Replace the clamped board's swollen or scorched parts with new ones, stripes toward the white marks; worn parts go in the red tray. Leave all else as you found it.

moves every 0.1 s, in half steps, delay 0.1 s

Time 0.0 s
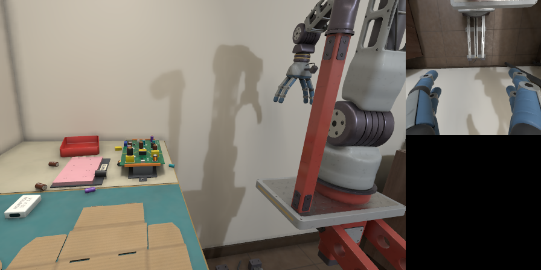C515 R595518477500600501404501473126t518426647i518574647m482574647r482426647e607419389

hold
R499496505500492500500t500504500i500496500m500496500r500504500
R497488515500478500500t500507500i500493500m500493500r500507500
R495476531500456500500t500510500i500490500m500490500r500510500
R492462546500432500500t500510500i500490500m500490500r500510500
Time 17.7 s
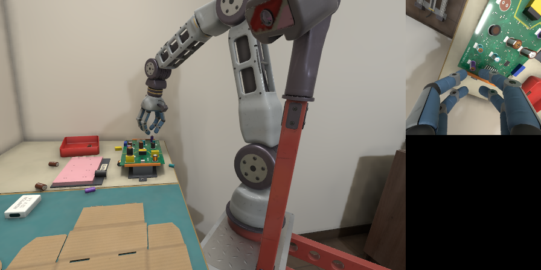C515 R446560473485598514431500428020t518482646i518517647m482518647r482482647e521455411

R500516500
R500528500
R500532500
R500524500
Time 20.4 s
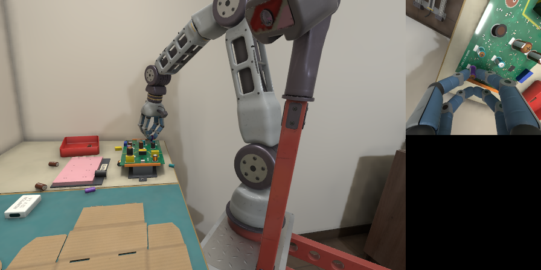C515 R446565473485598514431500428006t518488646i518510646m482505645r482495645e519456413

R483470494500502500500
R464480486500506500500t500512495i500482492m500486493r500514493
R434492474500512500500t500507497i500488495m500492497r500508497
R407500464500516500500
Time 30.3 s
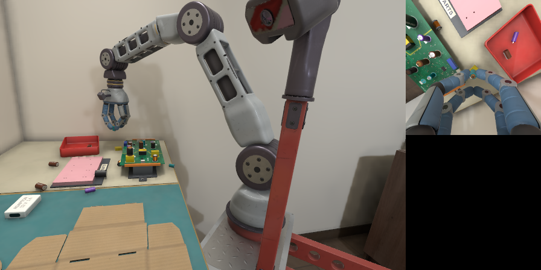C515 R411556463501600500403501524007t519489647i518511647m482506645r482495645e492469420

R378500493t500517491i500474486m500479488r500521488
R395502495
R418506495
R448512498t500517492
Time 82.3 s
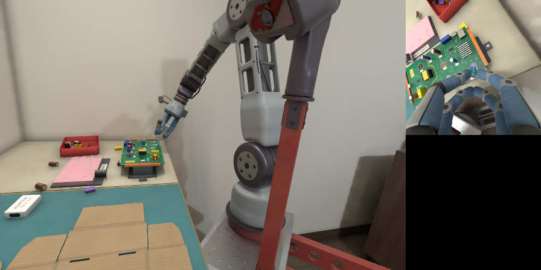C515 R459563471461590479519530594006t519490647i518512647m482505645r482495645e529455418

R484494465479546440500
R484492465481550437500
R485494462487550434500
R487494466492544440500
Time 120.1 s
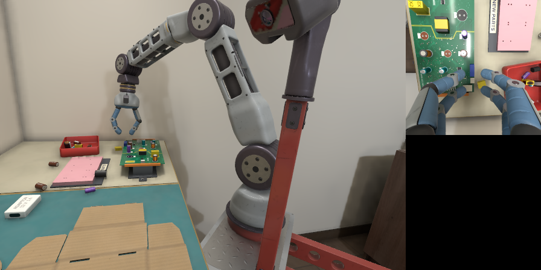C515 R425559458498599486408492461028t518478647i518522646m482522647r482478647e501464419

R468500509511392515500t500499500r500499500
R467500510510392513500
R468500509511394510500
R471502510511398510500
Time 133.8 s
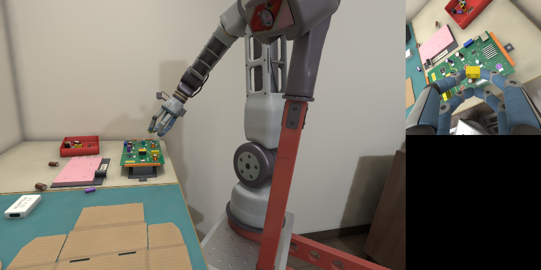C515 R456558455453586479522535591020t518482646i518518646m482506642r482495642e535452406

R475500410472548449500
R476500407473550446500
R475500406477552444500
R473498407481554444500
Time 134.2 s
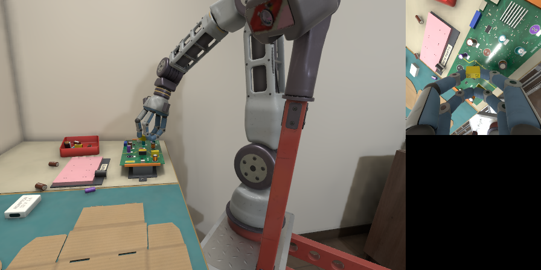C515 R452558435478593472564536568020t518482646i518518646m482506642r482495642e531452403

R475500415486548448500
R480502426490540455500
R485502444496532465500
R488504460496524474500
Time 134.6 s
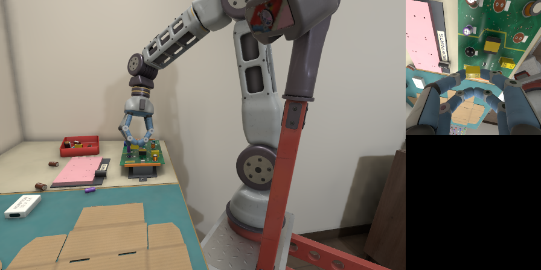C515 R447558417502594466591512539020t518482646i518518646m482506642r482495642e522454403

R493512476498514485500
R497518490499506494500
R501512497
hold
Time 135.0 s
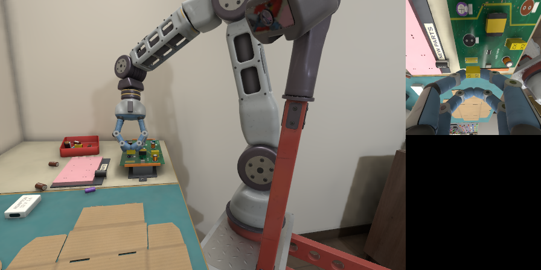C515 R446560411510593464596500528020t518482646i518518646m482506642r482495642e517455403

hold
hold
hold
R496506505498500501500
R492514510497500502500
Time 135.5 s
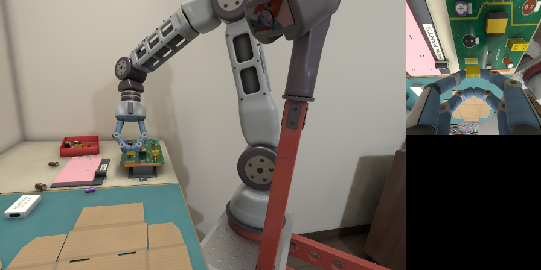C515 R446561411510593464596500527020t518482646i518518646m482506642r482495642e516455403

R492518507497500502500
R497516502
R501512497
R501508497
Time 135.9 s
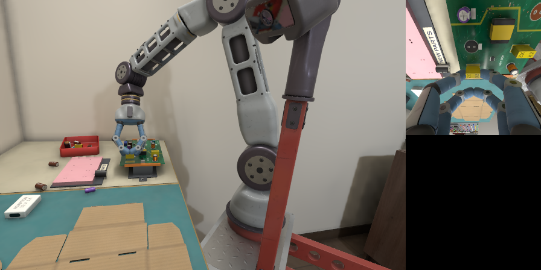C515 R445564412509592462596502527020t518482646i518518646m482506642r482495642e514456405

R501502497
hold
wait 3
R500502500501502502500
R501502497
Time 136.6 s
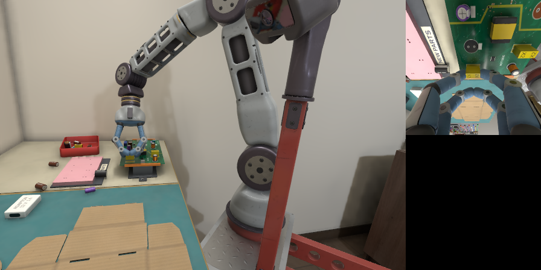C515 R445565411509592462596502527020t518482646i518518646m482506642r482495642e514456405

hold
R501502497
R500504500
R500504500
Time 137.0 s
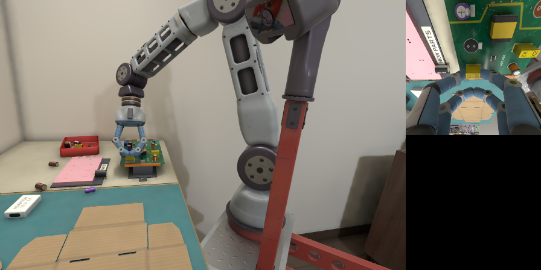C515 R445565411508592463596502526020t518482646i518518646m482506642r482495642e514456404

hold
hold
hold
R500504500t500526488i500464481m500479488r500521487
R501508497t500529485i500460477m500475484r500525484
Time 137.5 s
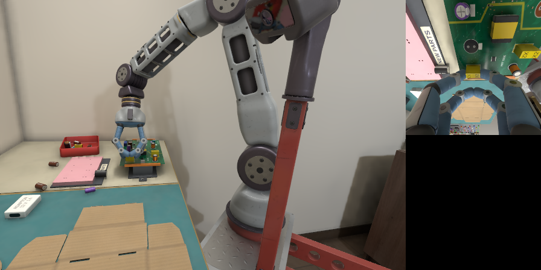C515 R445565411508592463596502527020t518482646i518518646m482506642r482495642e514456405

R501512497t500529485i500459476m500474484r500526483
R501514497
R501516497
R501518497
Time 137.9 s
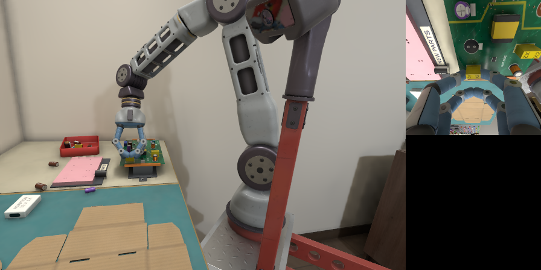C515 R445566411508593463596502527019t518483646i518518646m482505642r482495642e514456404

hold
hold
hold
R502520496
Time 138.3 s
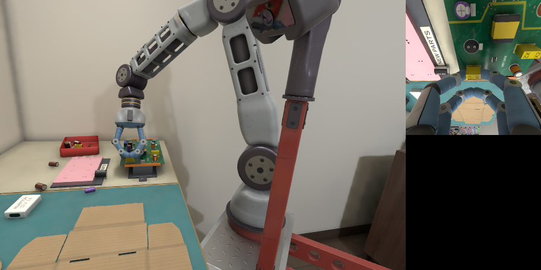C515 R445566411508593464596502526019t518483646i518518646m482505642r482495642e514456404

R502522496
hold
hold
hold
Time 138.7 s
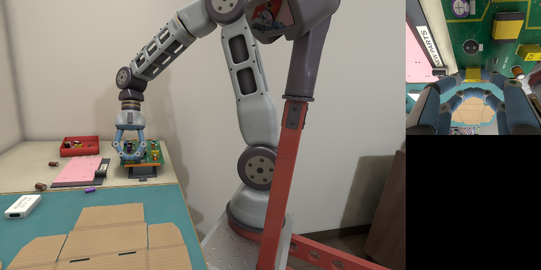C515 R445568410508593463596502527019t518483646i518518646m482505642r482495642e513456405

R500504500
R500502500
hold
hold
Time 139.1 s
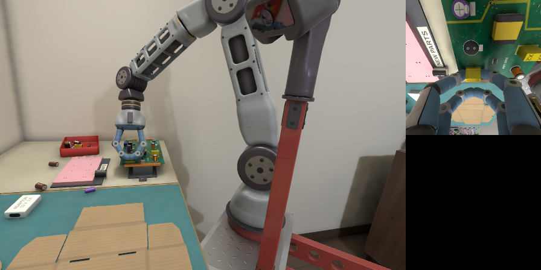C515 R445568411508593463596502527019t518483646i518518646m482505642r482495642e513456405

hold
R500500500500500500500
hold
hold
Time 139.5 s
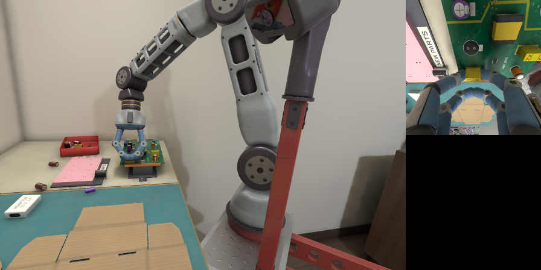C515 R445568411508593463596502527019t518483646i518518646m482505642r482495642e513456405

hold
R500500500
hold
Rm500475484r500525483
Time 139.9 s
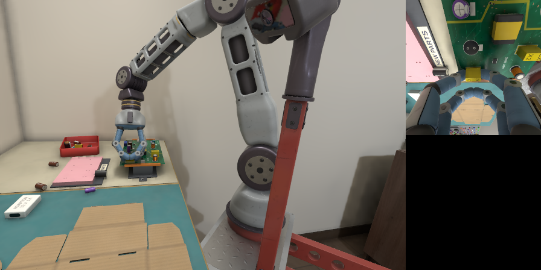C515 R445568411508593463596502527019t518483646i518518646m482505642r482495642e513456405

Rm500476484r500524483
Rt500521490i500470485m500483489r500517489
Rt500506498i500490497m500497497r500503497
Rt500499500i500500501m500503500r500497500
Ri500501500m500504500r500496500
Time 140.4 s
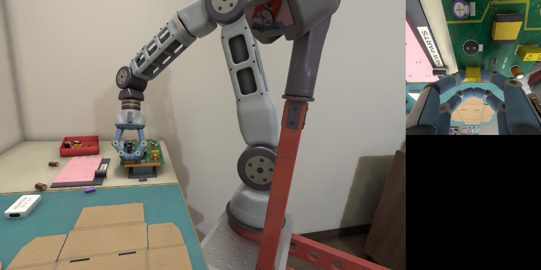C515 R445568411508593463596502527021t518482646i518518646m482506641r482494641e513456405

Rm500504501r500496501
Rt500500499i500500499
Rt500497500i500502500m500503501r500497501
Rt500494500i500506500m500510502r500490502
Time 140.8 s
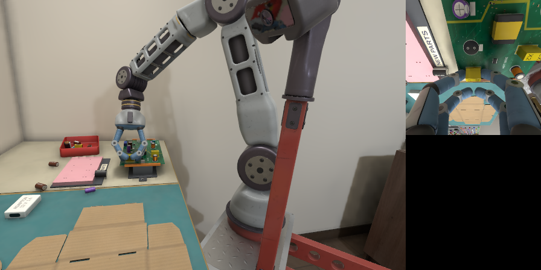C515 R445568411508593463596502527024t518480646i518520646m482510642r482490642e513456405

Rt500493500i500506500m500512503r500487503
Rt500497500i500504500m500512503r500488503
R500496500i500501500m500508503r500492503
R500480500t500502501
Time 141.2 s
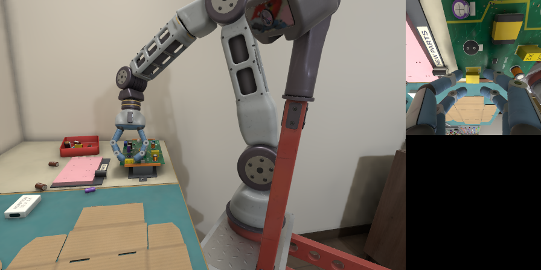C515 R445568411508593463596502527036t518474646i518526646m482522645r482478645e513456405

R500466500i500499500r500498501
R499468498505500501500
R501480497513498502500
R501490497520498502500
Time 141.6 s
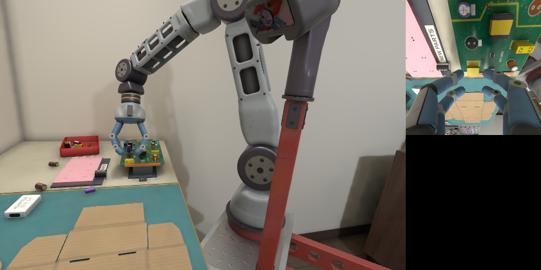C515 R445562410507594466596502527033t518476647i518525646m482524646r482476646e516455403

R501498497522500501500
R499498498513500502500
hold
hold
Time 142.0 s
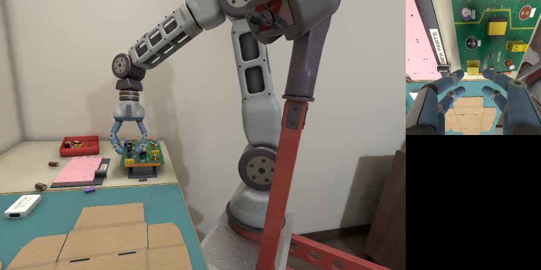C515 R445561410506597476596500528033t518476647i518525646m482524646r482476646e520454400

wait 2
R502516487508502498500i500499500
R505530476514504496500
R504536479512502497500
R501532490
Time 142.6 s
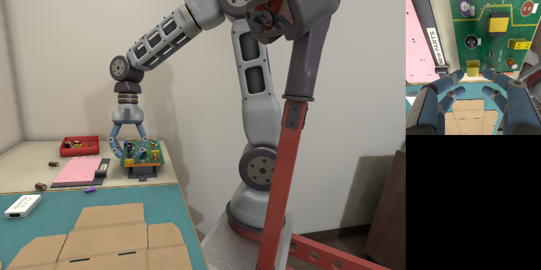C515 R445564408507598481596498526032t518476647i518524646m482524646r482476646e519454399

R501520497502500499500
R502508499
hold
R500502500t501503499i500499500m500499500r500501500
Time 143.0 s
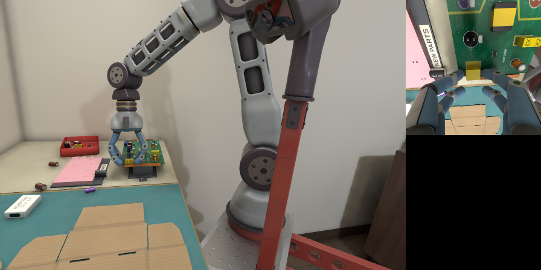C515 R445568407508598484596497526032t518476647i518524646m482524646r482476646e518454398

R500502500500500500500t500506499i500496500m500495500r500505500
Rt500506500
Ri500496500r500505500
Rt500504500i500496500m500495500r500505500
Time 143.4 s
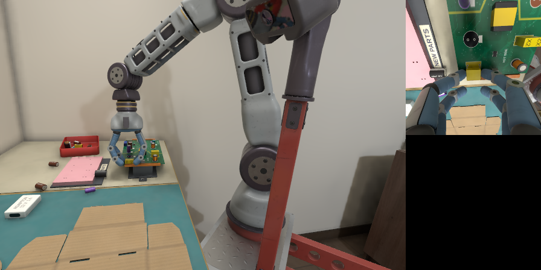C515 R445568407507598484597497526025t518480646i518521646m482521646r482480646e518454398

Rt500499500i500501500r500505500
Rt500501500i500499500m500498500r500501500
Rt500504498i500494498m500496498r500504498
Rt500507498i500490497m500494497r500506497
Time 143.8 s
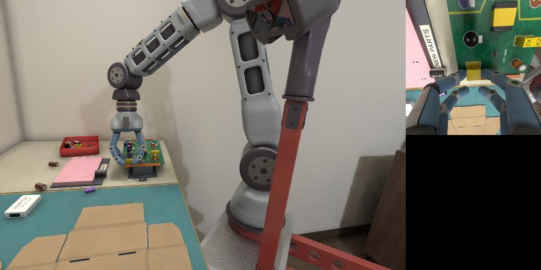C515 R445568407507598484597497526025t518481647i518521647m482517646r482484646e518454398

hold
Rm500496499
hold
Rr500501500
R500498500
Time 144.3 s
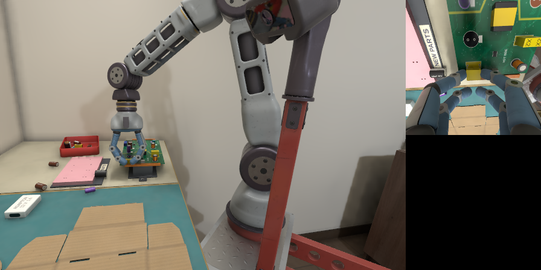C515 R445568407508598484597497526022t518482646i518520646m482511644r482489644e518454398

R500484500
R500468500
R500466500
R500476504500498500500
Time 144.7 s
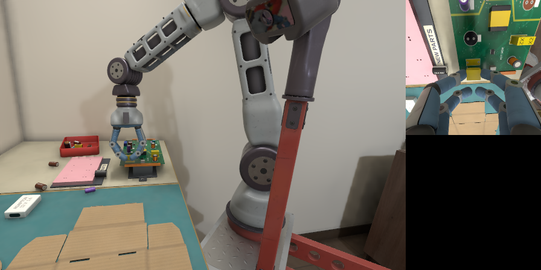C515 R445564407508598484597497526022t518482646i518520646m482511644r482490644e519454398

R502486520501488502500
R504492539502476503500
R504496567502458508500
R508500593503440510500
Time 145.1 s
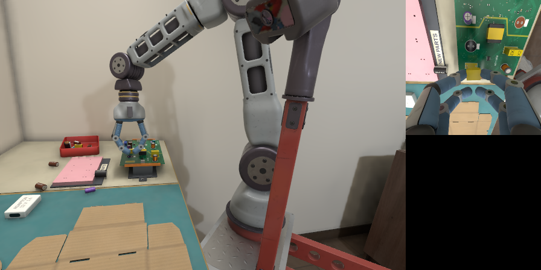C515 R446561413508599486593498538022t518482646i518520646m482511644r482490644e521453398

R510500612503428510500
R511500626503420510500
R511500630505416509500
R511500630507414508500
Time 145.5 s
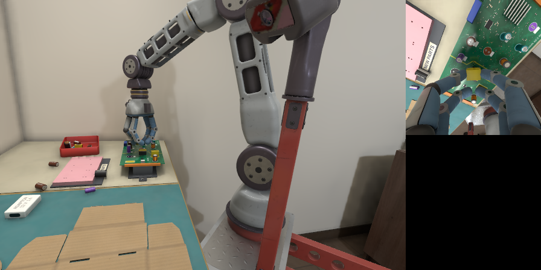C515 R448561438507599492560503580022t518482646i518520646m482511644r482490644e520454404

R512500627507416508500
R512502623507420505500
R510500608506428503500
R507500591505440501500
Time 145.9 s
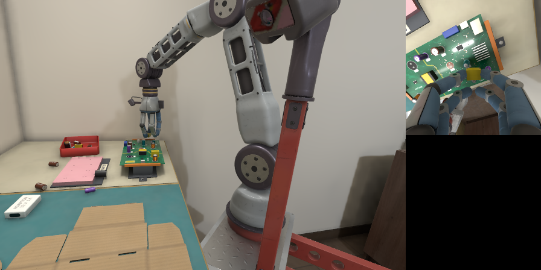C515 R451561464505600500505500600022t518482646i518520646m482511644r482490644e517456413

R506502569504454500500
R504508551504466500500
R503516528503480501500
R501522513503492501500
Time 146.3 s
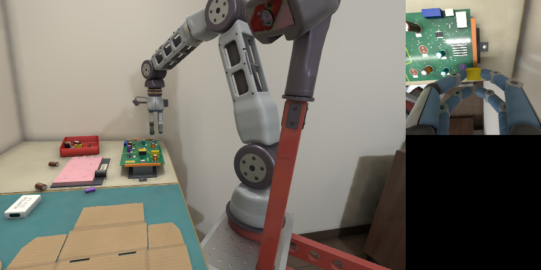C515 R452563478504600504474498597022t518482646i518520646m482511644r482490644e514459419

R499516503
hold
hold
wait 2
R502508499497500499500
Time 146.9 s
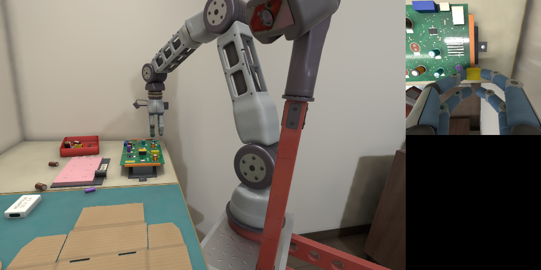C515 R452565479504600505472497596022t518482646i518520646m482511644r482490644e513459420

R503516498496502498500
R502518499
R499514498
R499508498
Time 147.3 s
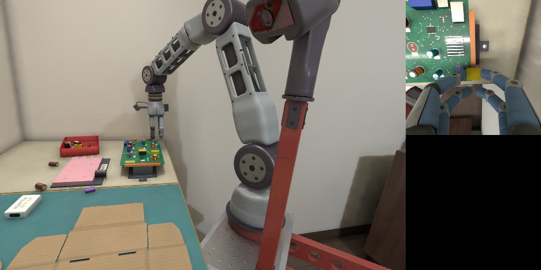C515 R452568479505600503473499596022t518482646i518520646m482511644r482490644e512460421

hold
hold
R501502502499500503500t500503499i500496499
R501502502499500505500t500500499i500499500
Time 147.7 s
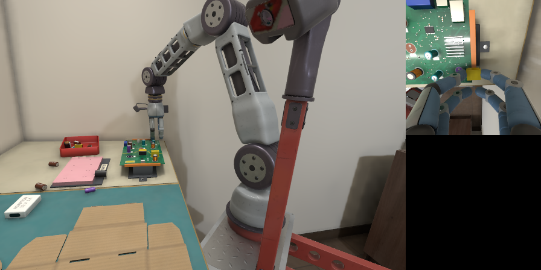C515 R452569478505600503473499596022t518482646i518520646m482511644r482490644e512460422

R500502500497500506500t500499500i500501500m500501500r500499500
R500502500497500506500
R503502501499500505500t500499500i500501500m500502500r500498500
R503500501498500508500t500501500m500501500r500499500
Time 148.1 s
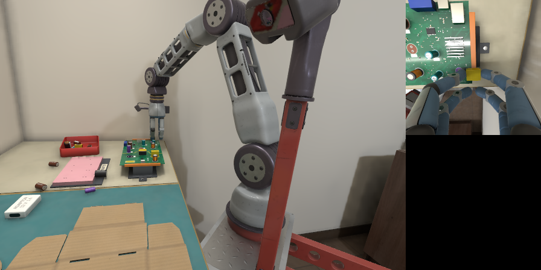C515 R452569479500600501473499596025t518480647i518521646m482511644r482489644e513460422

R503502501494500517500t500497500i500504500m500504500r500496500
R507504500491500528500t500494500i500506500m500510501r500490501
R510508501487500545500m500511502r500489502
R510510501483498558500i500503500m500509502r500490502
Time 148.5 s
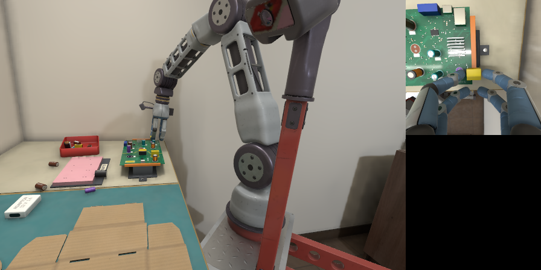C515 R453570478485599496473500596033t518476647i518525646m482517644r482484644e517459422

R508512502482500564500t500499500i500501500m500506502r500494502
R506512503481500567500i500499500r500496501
R505514504482500568500
R502516503481500571500
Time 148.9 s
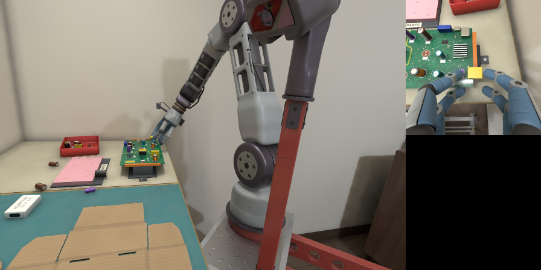C515 R454572478443580483473500596036t518474647i518527646m482525647r482476646e525458426

R499516503480500569500i500499500
R500514504484500563500
R499510503488500547500
R498504501494500525500
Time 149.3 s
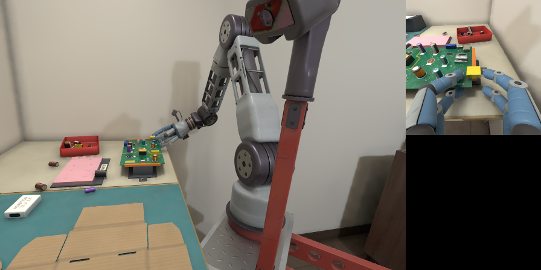C515 R453574479413544475473500596036t518474647i518526646m482525647r482475646e526466444

hold
hold
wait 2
R499504498
R499506498500502500500t500502500i500499500m500498500r500501500
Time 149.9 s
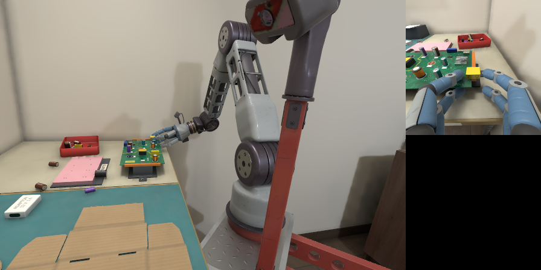C515 R453574478411537474472500596035t518474647i518526646m482525647r482475646e525469449

R499504498t500505500i500495500m500495500r500505500
Rt500508500i500492500r500508500
Rt500505500i500494500m500495500r500504500
Rt500505500i500495500m500495500r500504500
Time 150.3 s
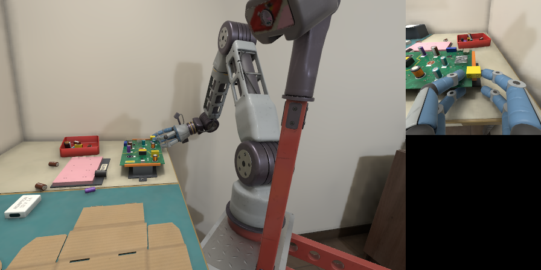C515 R453575478411537475473500596027t518479647i518522646m482521647r482478646e525469449

Rt501500500i500501500m500495500r500504500
Rt500504499i500495499m500496499r500505499
Rt500507497i500489496m500492497r500509497
Ri500488496
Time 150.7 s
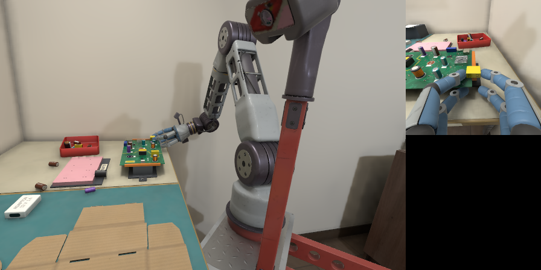C515 R453575478411537475473500596024t519481647i518521647m482516647r482483646e525469449

Rt500508497i500488496m500493497r500507497
Rt500508498r500503499
hold
hold
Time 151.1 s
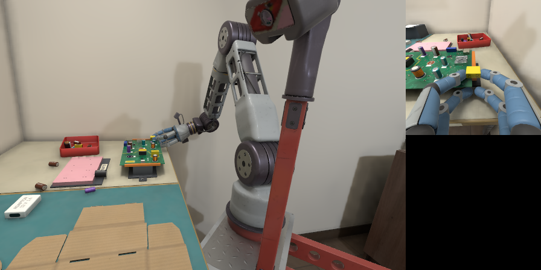C515 R453575478411537475473500596021t518482646i518519646m482509643r482491643e525469449

R514492504t500512496i500482494m500494498r500506498
R528484509502500499500t500518493i500475490m500487494r500514494
R536478509505500493500t500518492i500474489m500487494r500514493
R533476509507502484500t500519492i500473489m500487494r500513494
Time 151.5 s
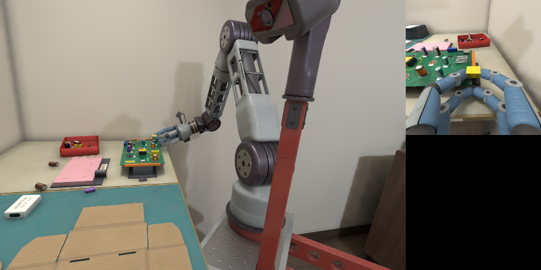C515 R456573479411538475473500596021t518482647i518519646m482506642r482494643e527468448

R525468504513504471500
R517460502519506461500i500473488
R510454501517506467500
R505456501513504479500
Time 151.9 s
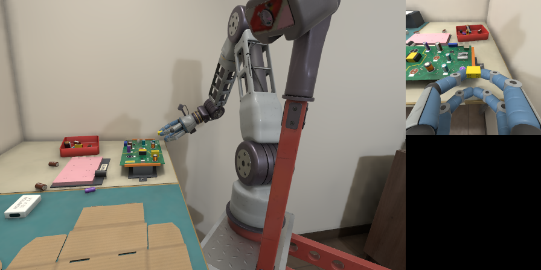C515 R462567480419556482476496597020t518483647i518519647m482505642r482494643e532460434

R502464499506502490500
R499472494499502494500
R494480482489506490500
R490484464480512482500
